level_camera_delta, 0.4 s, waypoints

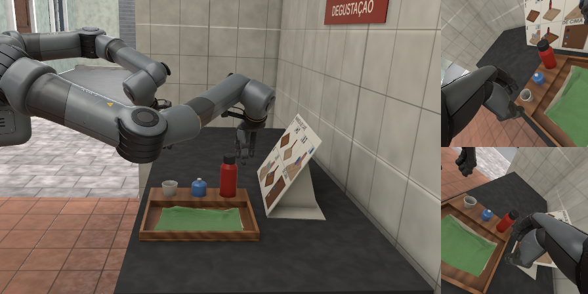R 79 352 1091, -1 100 1, -7 -1 100, 40, tips 17 19 123, 26 75 125, 6 75 125, -15 76 121. L -165 353 1162, 0 100 0, -35 -1 -94, 40, tips 17 -19 123, 26 -75 124, 6 -75 125, -15 -75 121. Base. Camera 577, 1 29 96, 100 -4 0

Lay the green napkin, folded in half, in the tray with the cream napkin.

R500501501500500500500t500500500i500500500m500500500r500500500 L501500501500500501501t500500500i500500500m500500500r500500500 B500500500
